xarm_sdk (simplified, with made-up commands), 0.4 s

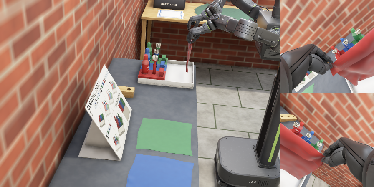R 539 -112 287, 26 0 -97, 97 0 26, 0, tips 14 31 104, 19 43 105, 6 41 106, -8 36 47, -18 36 43. L 541 110 286, 26 0 -97, -97 0 -26, 0, tips 13 -32 103, 20 -42 105, 4 -39 103, -8 -36 47, -18 -35 43. Base. Camera 644 2000 996, 8 -86 -50, -99 -12 4
right.set_servo_cartesian([539.3, -111.8, 286.5, 165.0, 0.1, 89.7])
right.set_gripper_position(0)
right.move_thumb(13.6, 31.2, 104.2)
right.move_index(18.6, 43.5, 105.5)
right.move_middle(5.8, 41.1, 106.0)
right.move_ring(-8.5, 36.3, 47.2)
right.move_little(-18.4, 35.5, 43.1)
left.set_servo_cartesian([541.4, 109.6, 286.2, -165.0, 0.1, -89.9])
left.set_gripper_position(0)
left.move_thumb(13.3, -32.3, 102.7)
left.move_index(20.0, -42.3, 105.4)
left.move_middle(4.2, -39.1, 103.5)
left.move_ring(-8.5, -36.3, 46.8)
left.move_little(-18.3, -34.9, 42.7)
base.move(0.0, 0.0, 0.0)

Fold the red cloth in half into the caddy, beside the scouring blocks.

right.set_servo_cartesian([539.3, -111.6, 286.6, 165.0, 0.1, 89.7])
right.move_thumb(16.8, 60.2, 89.2)
right.move_index(16.1, 28.0, 98.0)
right.move_middle(3.0, 26.1, 96.5)
right.move_ring(-9.0, 35.8, 46.7)
right.move_little(-18.1, 35.5, 43.1)
left.set_servo_cartesian([541.4, 109.8, 286.2, -165.0, 0.2, -89.9])
left.move_thumb(16.3, -55.6, 91.4)
left.move_index(15.4, -26.9, 97.6)
left.move_middle(4.2, -28.4, 96.7)
left.move_ring(-8.9, -35.7, 47.2)
left.move_little(-17.8, -34.2, 43.4)
base.move(0.0, -0.2, 0.0)
